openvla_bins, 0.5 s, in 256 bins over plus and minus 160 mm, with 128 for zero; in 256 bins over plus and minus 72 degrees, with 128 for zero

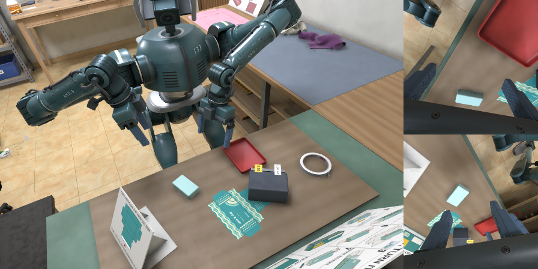R -160 -4 748, 34 68 65, -11 -65 75, 60. L 39 6 877, -9 86 51, 71 41 -57, 105. Base. Camera 693, -9 -74 -66

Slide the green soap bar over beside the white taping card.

128 128 128 128 128 128 140 128 128 128 128 128 128 243 163 65 127
